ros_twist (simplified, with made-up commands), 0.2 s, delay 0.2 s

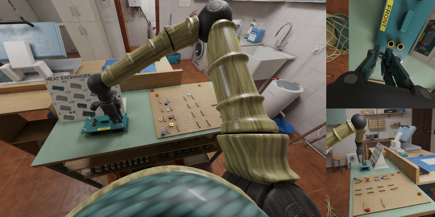R 579 90 112, 0 -2 -100, 98 -19 1, 15. Base. Head -19 46. Camera 126 -26 596, 66 -23 -71, -33 -94 0

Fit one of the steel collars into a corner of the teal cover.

twist: {linear: {x: 0.000, y: 0.000, z: 0.000}, angular: {x: 0.00, y: 0.00, z: 0.00}}
gripper: {position: 0.009}
cmd_vel: {linear: {x: 0.000, y: 0.000}, angular: {z: 0.00}}
head: {pan: 0.00, tilt: 0.00}
